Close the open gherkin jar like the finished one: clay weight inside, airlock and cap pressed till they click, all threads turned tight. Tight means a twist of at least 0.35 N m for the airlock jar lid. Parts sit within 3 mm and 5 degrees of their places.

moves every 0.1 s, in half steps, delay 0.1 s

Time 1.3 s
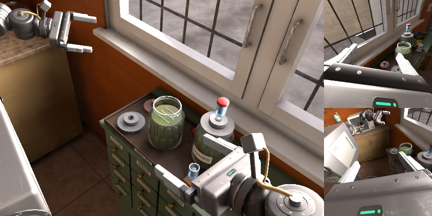C543 R516606332441532574578500563110e540625231 L451619461599515506500538408110e331643460

hold
B501500494
B503500479
R502500499 B506500460
L506500498 B509500447
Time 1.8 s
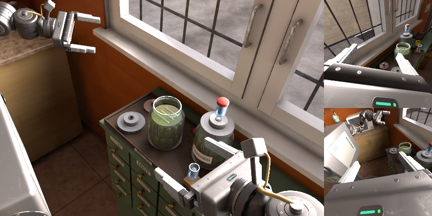C543 R516606329443532576580500560110e538625228 L456619460599515502496538408110e335643462

R505502496 B510500443
B509500449
B506500463
B503500483
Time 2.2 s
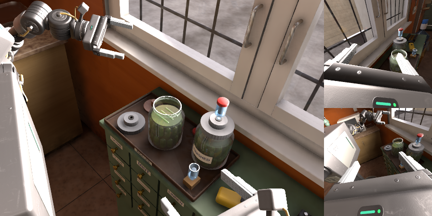C543 R520606313456532584588500547110e525625210 L482619452598515487482538409110e361643473

hold
R497498503 L495500503
R500500503
hold
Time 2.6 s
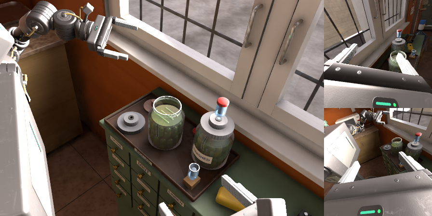C543 R520606312457532584589500545110e522625207 L483619452598515485481538410110e366643475

hold
hold
hold
L513512506493496499500
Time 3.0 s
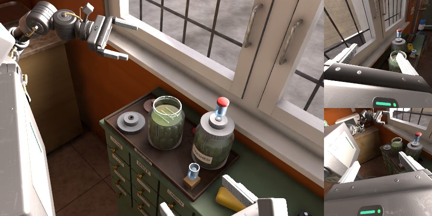C543 R520606312457532584589500545110e523625207 L483619452598515485481538410110e366643475

L531528510484494497500
L549550516476488500500
L557568520471484504500
L561582518470480511500
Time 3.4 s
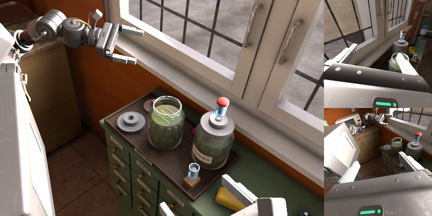C543 R520606312457532584589500545110e523625207 L490626454599513490486526405110e367644475

L558590512473480516494
L549586507477482520500e550480522
L541582501482484524500e564516515
L535574496487484528479e583528510
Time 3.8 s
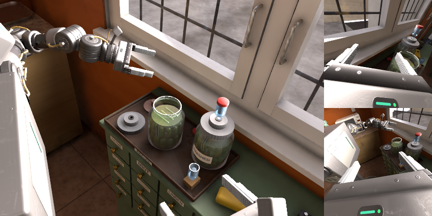C543 R520606312457532584589500545110e523625207 L502644456597524499497507400104e375641479

L532568490488484532500
L525556490491482535470
L513544490493480536500
L502534491491478535479e616466512
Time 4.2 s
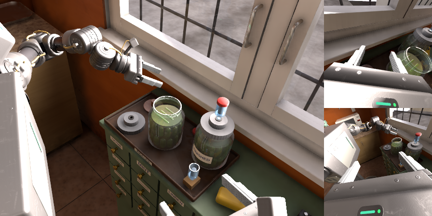C543 R520606312457532584589500545110e523625207 L508658454587548509510500401060e400645482

L494532492490478533500e604448510
L488534492488476529500e584434509
L482540493487476528500e566416506
L476544498488474526500e551404504
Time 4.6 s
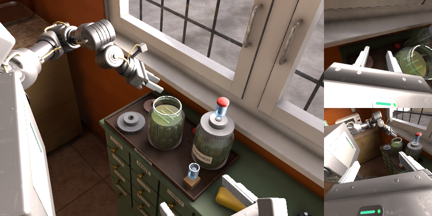C543 R520606312457532584589500545110e523625207 L506666452573566517527495404048e417632484

L471548504489472528500e548402499
L465552510491470526500e544414495
Re498500499 L464550517495468525500e545428491
L465544520496470520500e543440487
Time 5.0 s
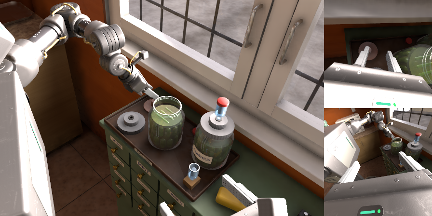C543 R520606312457532584589500545110e522625207 L501674453558578525544496410048e424618484

L472532518500478516500e533460489
L481520513499486510500e521474491
L490510505
L496504502
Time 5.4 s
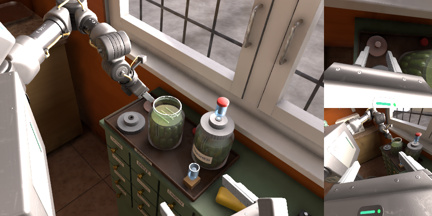C543 R520606312457532584589500545110e522625207 L496680457546583532557500418048e430609482

hold
hold
L510518506502498501500e510502498
L522538514e514506496
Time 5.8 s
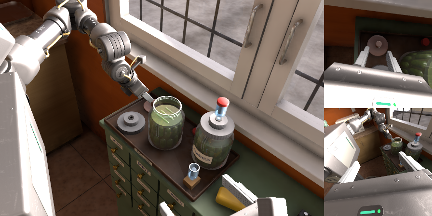C543 R520606312457532584589500545110e522625207 L496682457546583532557500418048e431609482

L530548518e511504496
L528548519e507510498
L521536515
L512526510500500500464
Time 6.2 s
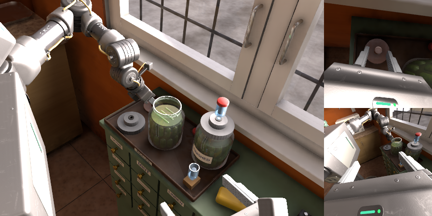C543 R520606312457532584589500545110e523625207 L502691461545583533558501418048e433611481

L506512505
L503506500
hold
hold
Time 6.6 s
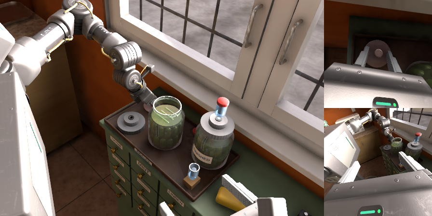C543 R520606312457532584589500545110e523625207 L503693461545583533558501418048e433613481

hold
hold
hold
hold
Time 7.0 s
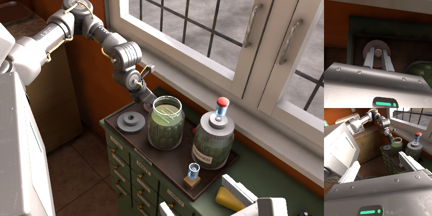C543 R520606312457532584589500545110e522625207 L503693461545583533558501418021e433613481

L500478500
L500454500498502499500
L504424493498510499500e483452501
L503406484500518500500e477432499
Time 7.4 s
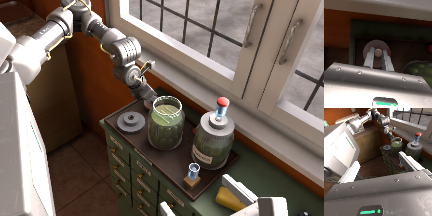C543 R520606312457532584589500545110e522625207 L503685461546583531555500417021e431608482

L507394477500522500500e480422493
L508394470500522500500e481422489
L508394462500524500500e480422486
L509398455500526500500e486430483
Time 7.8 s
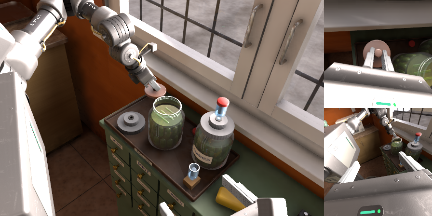C543 R520606312457532584589500545110e522625207 L505663455551583523541500409021e427592480

L513406445500526500500
L513422435500526500500
L519446422500526500500
L524472413500524500500
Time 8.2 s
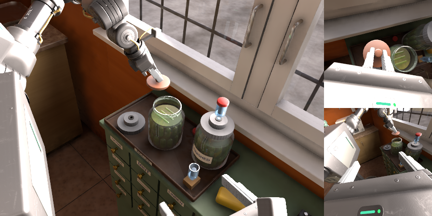C543 R520606312457532584589500545110e522625207 L507648444554583515526500403021e427583477

L529494404500522500500e562472464
L531508408500518500500e568478461
L525510427500512500500e558486466
L517506449500508500500e541494477
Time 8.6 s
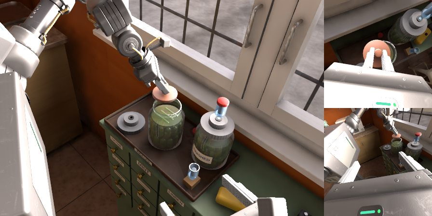C543 R520606312457532584589500545110e523625207 L513647424555583507511501401021e441576468

L509502474e522498490
L501502493498502499500e505500497
L499500502
hold
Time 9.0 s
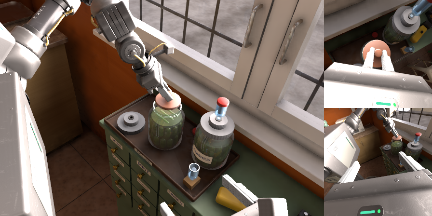C543 R520606312457532584589500545110e523625207 L514648421555583505509500400021e444576467

L500500500
L500510500
L497520500
L497524500
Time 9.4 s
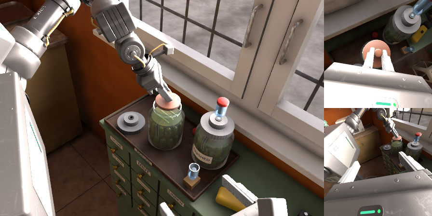C543 R520606312457532584589500545110e523625207 L514649421555583505509500400021e444577467

L499526502
L500532500
L498538499
L498538499
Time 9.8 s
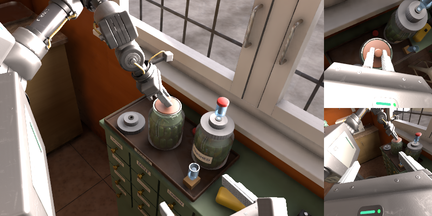C543 R520606312457532584589500545110e522625207 L514657421555583505509500400021e447582468

L499534502
L499526502
L497518500
L498510499
